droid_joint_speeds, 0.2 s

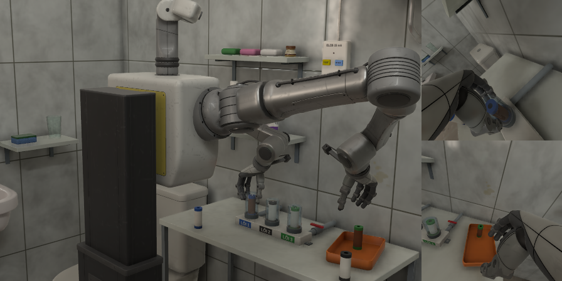R joints 79 104 -105 130 -135 22 -93, 454 -344 997, 7 38 -92, 99 -11 3, 58, tips 13 14 134, 25 88 135, 6 88 135, -11 88 132. L joints 79 30 -93 87 -111 102 -24, 555 113 887, 0 0 -100, -17 -99 0, 47, tips 13 -19 134, 25 -83 136, 6 -82 136, -11 -76 131. Torso joints 787. Base. Camera -858 -1099 1458, 69 70 -19, 71 -70 1

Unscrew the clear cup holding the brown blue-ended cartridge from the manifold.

[0.00, 0.01, 0.00, 0.01, 0.00, 0.00, 0.00, 0.44, 0.000, 0.000, 0.000, 0.000, 0.000, 0.000, 0.000, 0.000, 0.000, 0.000, 0.000, 0.000, 0.10, 0.11, -0.15, 0.36, -0.29, -0.25, -0.42, 0.53, -0.002, 0.013, 0.000, 0.000, -0.011, 0.000, 0.000, -0.006, 0.000, 0.000, -0.007, 0.000, 0.000, 0.000, 0.000, 0.00]
